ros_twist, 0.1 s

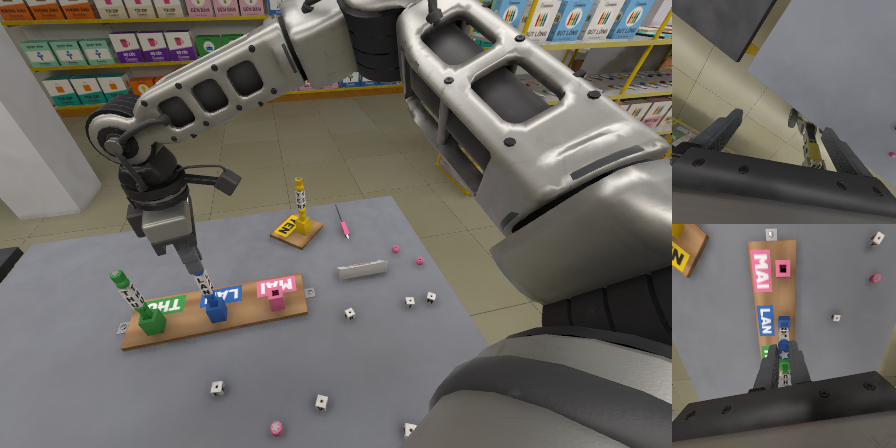R 479 -72 168, 0 0 -100, -97 25 0, 14. L 385 371 202, 0 0 -100, 0 -100 0, 110. Base. Camera 106 -53 500, 59 -48 -65, -63 -78 0

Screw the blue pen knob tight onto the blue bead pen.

right_twist: {linear: {x: 0.000, y: 0.000, z: 0.000}, angular: {x: 0.00, y: 0.00, z: 0.00}}
right_gripper: {position: 0.029}
left_twist: {linear: {x: 0.000, y: 0.000, z: 0.000}, angular: {x: 0.00, y: 0.00, z: 0.00}}
left_gripper: {position: 0.110}
cmd_vel: {linear: {x: 0.000, y: 0.000}, angular: {z: 0.00}}
